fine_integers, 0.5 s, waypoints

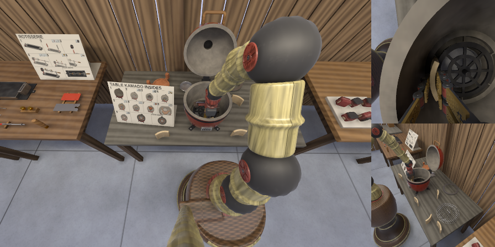R 461 24 138, 0 0 -100, 100 -7 0, 13. Base. Camera 39 188 937, 45 -3 -89, -6 -100 0
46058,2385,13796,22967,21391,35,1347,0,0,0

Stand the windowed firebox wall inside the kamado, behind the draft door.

46013,2408,13738,22934,21488,65,2845,-22,4,7
